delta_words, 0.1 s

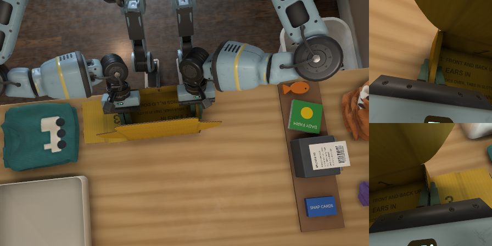R -182 910 122, 7 70 -71, -100 0 -10, 3. L 43 918 166, 6 85 -53, -99 -1 -11, 10. Base. Camera 942, 0 99 15, 100 0 0

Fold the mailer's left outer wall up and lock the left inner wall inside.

R down 3 tipaway 0 open 2 L right 2 near 2 tipnear 3 close 1 B500500500
